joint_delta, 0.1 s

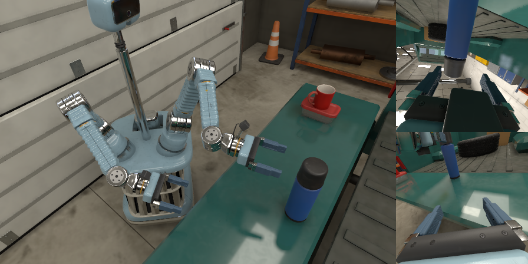R joints -39 37 -13 97 91 38 60, 546 205 89, 26 91 -31, 96 -27 0, 94. L joints 6 6 0 105 -116 64 -69, 543 525 220, 46 88 -10, -88 47 0, 94. Torso joints 253. Camera 1011 262 815, -73 3 -68, 9 99 -6

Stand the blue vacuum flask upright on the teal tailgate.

done
